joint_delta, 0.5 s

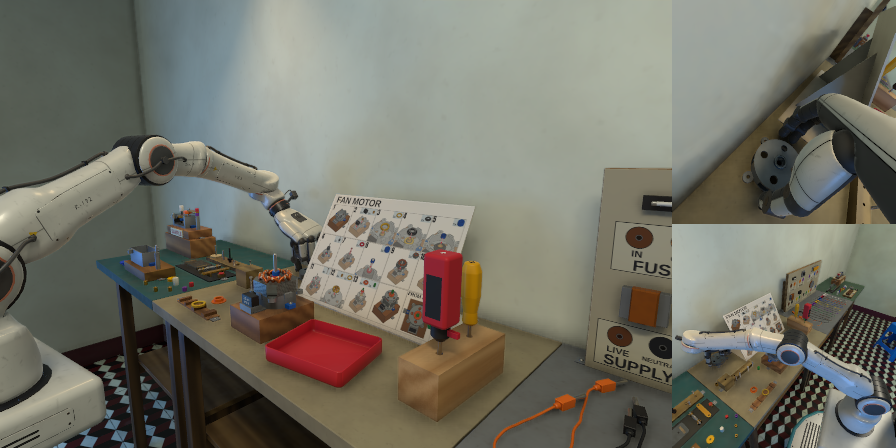R joints -9 58 49 -67 91 86, 833 -23 30, 14 -2 -99, 0 -100 2, 96, tips 22 8 177, 34 125 178, 9 125 178, -14 57 94, -30 55 85. Torso joints 399. Base. Camera -80 -742 366, 81 56 -17, 57 -82 -1

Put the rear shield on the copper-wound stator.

R499501502501497504493t500505500i500496500m500495500r500500499l500500500 B500500500
